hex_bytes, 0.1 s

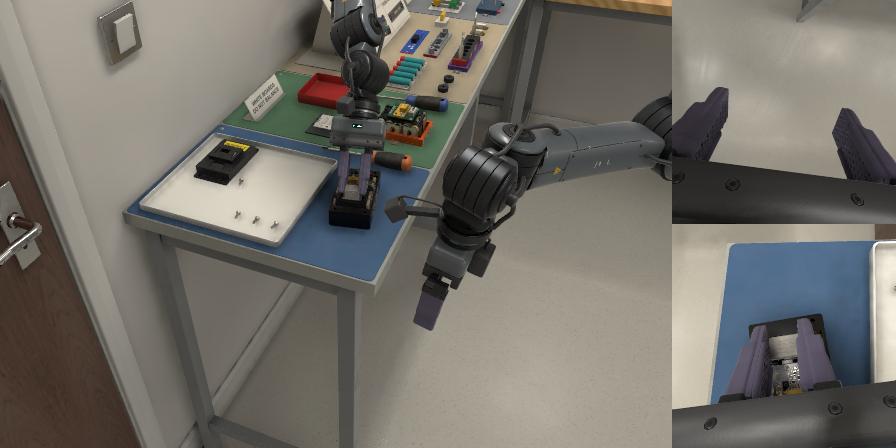R 22 670 905, -12 77 -63, -98 0 19, 25. L 137 633 603, -12 99 9, 47 -2 88, 94. Base. Camera 742, -1 64 77, 100 1 0

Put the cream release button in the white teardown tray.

84B7FD7A6800800800FFF800800800800800800000800800800
